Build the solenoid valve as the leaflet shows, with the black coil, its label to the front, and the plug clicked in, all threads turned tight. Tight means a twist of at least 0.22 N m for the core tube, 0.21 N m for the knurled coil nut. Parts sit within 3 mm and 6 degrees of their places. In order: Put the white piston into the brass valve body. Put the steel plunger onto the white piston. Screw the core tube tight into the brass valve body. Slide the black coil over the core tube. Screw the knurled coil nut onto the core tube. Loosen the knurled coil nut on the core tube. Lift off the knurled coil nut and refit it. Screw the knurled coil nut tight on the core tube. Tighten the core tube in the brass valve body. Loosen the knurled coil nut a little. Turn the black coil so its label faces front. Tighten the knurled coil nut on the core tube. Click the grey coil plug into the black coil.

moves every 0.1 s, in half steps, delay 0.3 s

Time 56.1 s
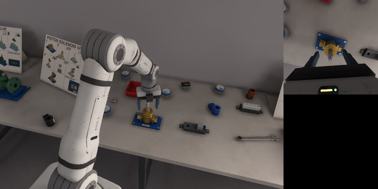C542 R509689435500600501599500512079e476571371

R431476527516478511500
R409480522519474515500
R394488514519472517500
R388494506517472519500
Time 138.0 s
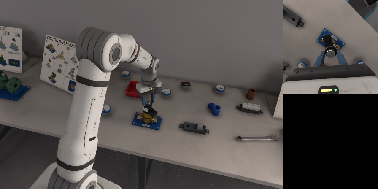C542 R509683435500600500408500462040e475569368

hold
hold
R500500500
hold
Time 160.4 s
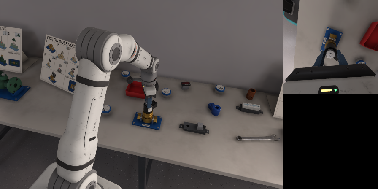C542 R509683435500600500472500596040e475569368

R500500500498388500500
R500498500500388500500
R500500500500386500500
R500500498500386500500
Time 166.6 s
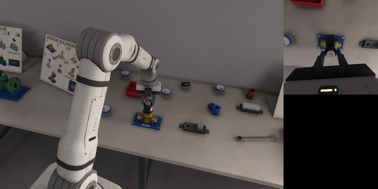C542 R509684435500600500600500500040e475569369

R500498500500386500500
R500498500500386500500
R500500500500388500500
R500500500500388500500
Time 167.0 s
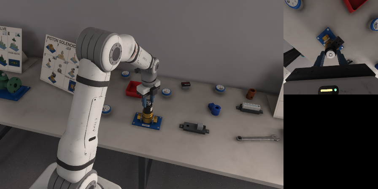C542 R509684435500600500568500574040e475569368

R500500500500386500500
R500500498500386500500
R500500498500386500500
R500500500500386500500
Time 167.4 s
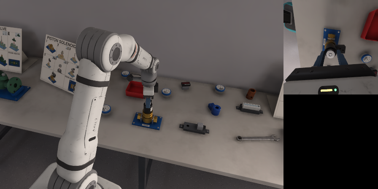C542 R509684435500600500493500600040e475569368

R500498500500386500500
R500500500500386498500
R500500500500386498500
R500500500498386500500
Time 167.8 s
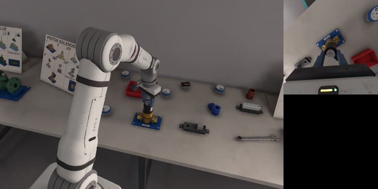C542 R509684435500600500422500562040e475569368

R500498500498386500500
R500500500500388500500
R498500500500388500500
R500500500500386500500
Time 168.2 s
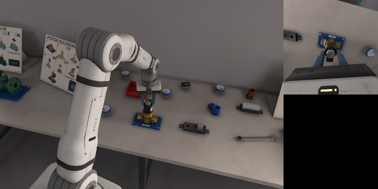C542 R509684435500600499401500485040e475569369

R500500500500386500500
R500500498500386500500
R500498498500386500500
R500498500500386500500
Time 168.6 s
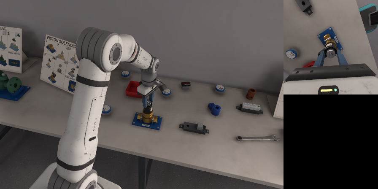C542 R509684435500600499444500417040e475569369

R500500500500386500500
R500500500500386500500
R500500500500394500500
R500500500500432500500
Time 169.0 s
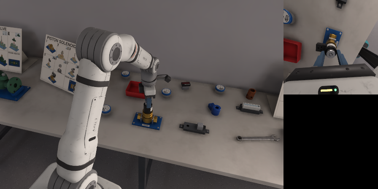C542 R509683435500600499522499403040e475569369

hold
hold
R500498500500500500460
hold
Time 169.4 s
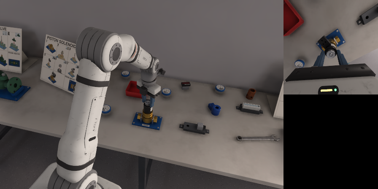C542 R509684435500600499574499433040e475569369

hold
hold
R500500500
hold
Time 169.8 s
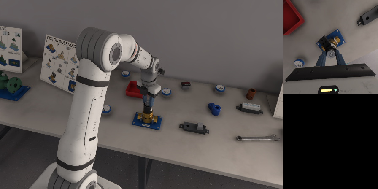C542 R509683435500600499574499433030e475569369

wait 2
R500500500500546500500
R500500500502592500500
R500500500502612500500
R500500500500614500500
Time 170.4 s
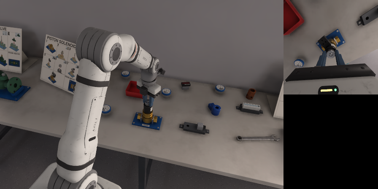C542 R509683435500600499573499431029e475569369

R500500500500614500500
R500500500500614500500
R500500500502614500500
R500500500502614500500
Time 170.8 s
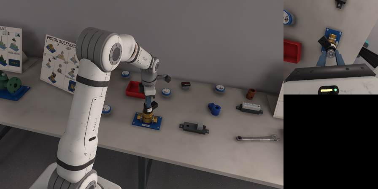C542 R509683435500600499501499400029e475569369

R500500500500614500500
R500500502500614500500
R500500502500614500500
R500500502500614500500
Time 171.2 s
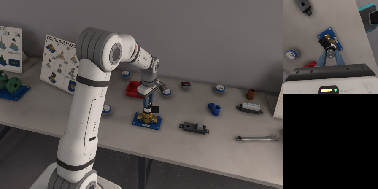C542 R509684435500600499427500431029e475569368

R500500502500612500500
R500500502500612500500
R500500502500614500500
R500500502500614500500
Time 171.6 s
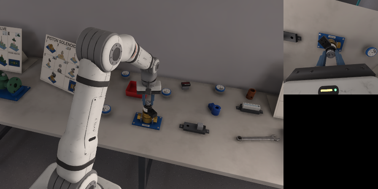C542 R509684435500600499400500507029e475569369

R500500502500614500500
R500500502500614500500
R502500500500614500500
R502500500500614500500
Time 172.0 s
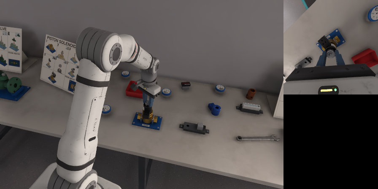C542 R509684435500600499437500577029e475569369

R502500500500614500500
R502500500500614500500
R502500500500614500500
R502500500500614500500
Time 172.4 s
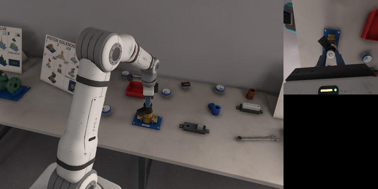C542 R509684435500600500514500599029e475569368

R502500500500614500500
R500500500500612500500
R500500500500612500500
R500500500500606500511
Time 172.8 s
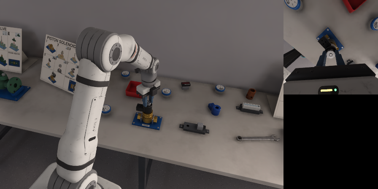C542 R509684435500600500582500557029e475569369

R500500500500570500500
hold
hold
R500500500500492500500
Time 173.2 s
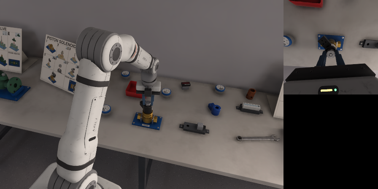C542 R509684435500600500599500484029e475569369

R500500498500458500500
R500500498500420500500
R500500500500398500500
R500500500500394500500
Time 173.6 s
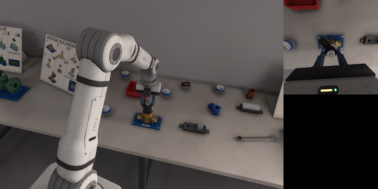C542 R509684435500600500599500484040e475569369

R500500500500394500500
R500498500500396500500
R500498500500396500500
R500500500500394500500
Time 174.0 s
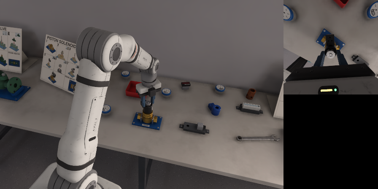C542 R509684435500600500585500553040e475569369

R500500500500394500500
R500500500500396500500
R500500500500396500500
R500500500500394500500
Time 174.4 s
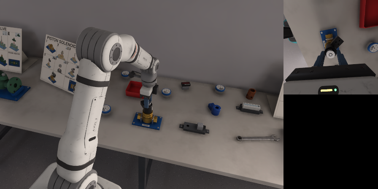C542 R509684435500600500525500597040e475569369

R500500500500394500500
R500500498500394500500
R500500498500396498500
R500498500500396498500
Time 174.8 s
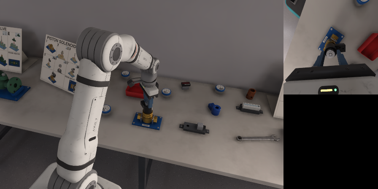C542 R509684435500600500451500587040e475569369

R500498500500394500500
R500500500498394500500
R500500500500396500500
R498500500500396500500
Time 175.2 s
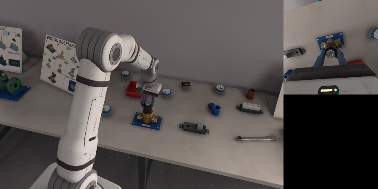C542 R509684435500600500405500530040e475569369

R500500498500394500500
R500500500500402500500
R500500500500438500500
R500498500500476500500
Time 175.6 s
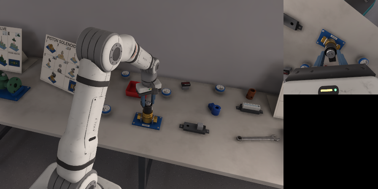C542 R509684435500600500410500456040e475569369

hold
R500500500500500500460
hold
hold
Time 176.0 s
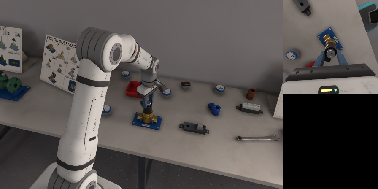C542 R509684435500600500433500426040e475569369

hold
hold
hold
hold
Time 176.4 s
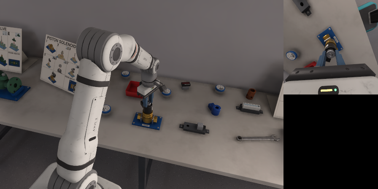C542 R509684435500600499433499426030e475569369

hold
R500498500500544500500
R500498500500588500500
R500498500500608500500
R500498500500610500500
R500498500500610500500
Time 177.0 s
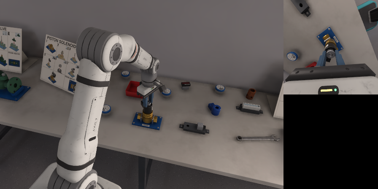C542 R509684435500600499425499433029e475569369

R500498500500610500500
R500498500500610500500
R500498500500610500500
R500498500500610500500
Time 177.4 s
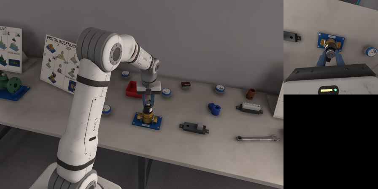C542 R509684435500600500400500506029e475569369

R500498500500610500500
R500498500500610500500
R500498500500610500500
R500498500500610500500
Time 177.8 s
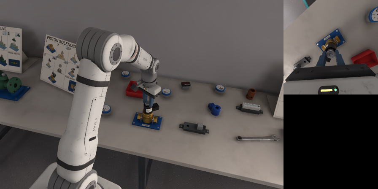C542 R509684435500600500435500576029e475569369

R500498500500610500500
R500498500500610500500
R500498500500610500500
R500498500500610500500
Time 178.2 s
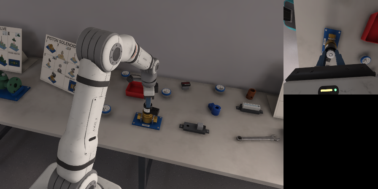C542 R509684435500600500508500600029e475569369

R500498500500602500511
R500498500500566500500
hold
hold
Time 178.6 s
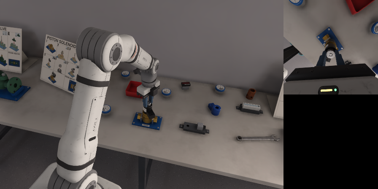C542 R509684435500600500577500564029e475569369

hold
hold
R500500500500494500528
R500500500500456500500
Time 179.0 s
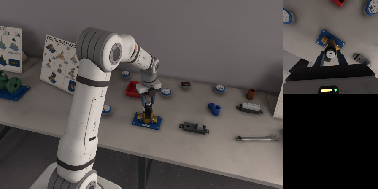C542 R509684435500600500592500539040e475569369

R500500500500416500500
R500500500500396500500
R500500500500392500500
R500500500500392500500
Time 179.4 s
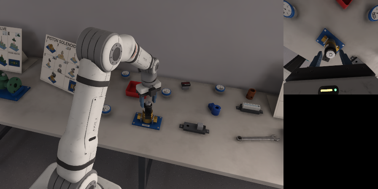C542 R509684435500600500582500557062e475569369

R500500498500392500500
R500500498500390500500
R500500500500390500500
R500500500498392500500
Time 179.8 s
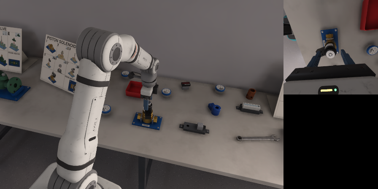C542 R509684435500600500518500598068e475569369

R500500500498392500500
R500498500500392500500
R500498500500390500500
R500500500500390500500
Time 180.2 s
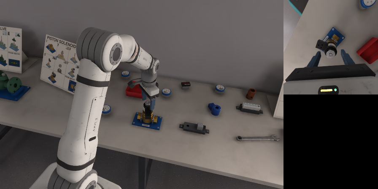C542 R509684435500600499443501582068e475569369

R498504500500398500500
R500514500500436500500
R500530500500476500500
R500548500
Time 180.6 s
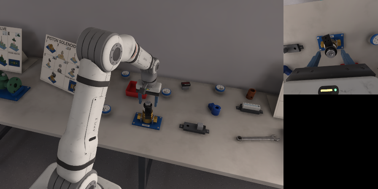C542 R509684435500600500402500517068e475569369

R500558500500500500500
R500554500
R502542500
R500532500
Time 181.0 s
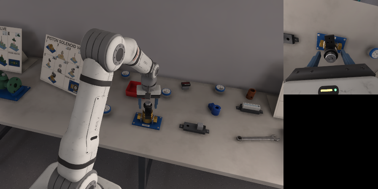C542 R509692435500600499400500498068e476571372

R500524498
hold
hold
R500498500
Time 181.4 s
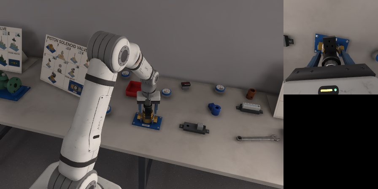C542 R509700435500600499400500498068e479575376

hold
R500500500500500500495
hold
hold
R500500500500500500495
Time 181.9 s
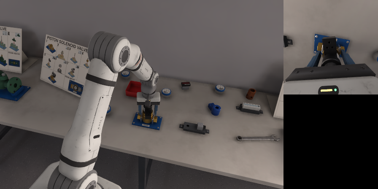C542 R509701435500600499400500498068e479576377

hold
R500500500500500500495
hold
R500500500500500500495
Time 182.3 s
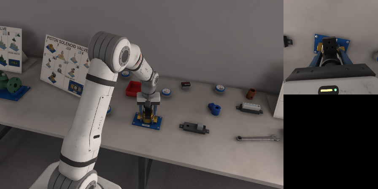C542 R509701435500600499400500498059e479576377

hold
hold
R502498500500508500500
R502500500500546500495
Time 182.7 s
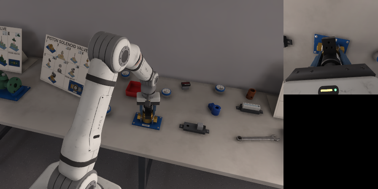C542 R509701435500600499400500498053e479576377

R502500500500588500500
R502500500500610500500
R502500500500616500500
R502500500500616500500
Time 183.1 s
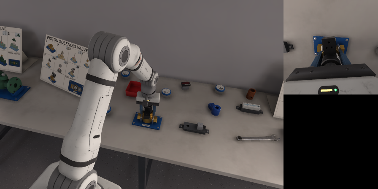C542 R509701435500600499402500520053e479576377

R500500500500616500500
R500500500500616498505
R500500500500610498500
R498500500500572502505
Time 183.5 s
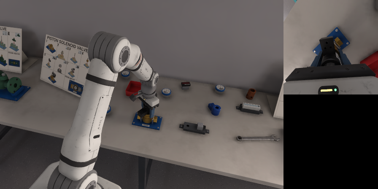C542 R509701435500600499447500585052e479576377

R500498500500530500500
R500500502500506500505
hold
hold
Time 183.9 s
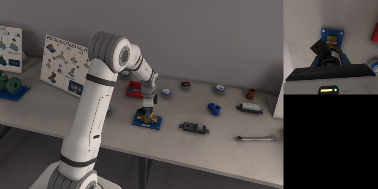C542 R509701435500600499506501600052e479576377

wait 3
R500500500500524500500
R500500500500544500500
R500500502500538500500
R498500502500518500505
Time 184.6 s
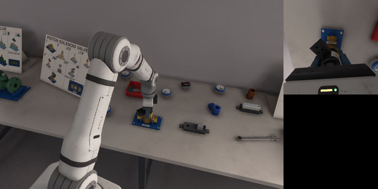C542 R509701435500600499507501600052e479576377

hold
R496500502500506500500
hold
hold
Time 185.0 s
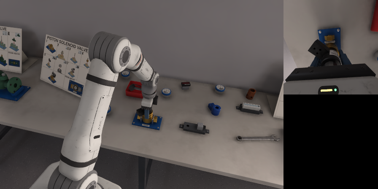C542 R510701435500600500525500597054e480576377

R496500502500504500520
hold
hold
hold
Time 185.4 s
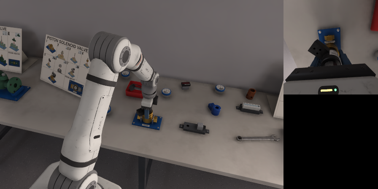C542 R510701435500600500526500596058e480576377

R500488500
R498470500
R498448498
R500434498
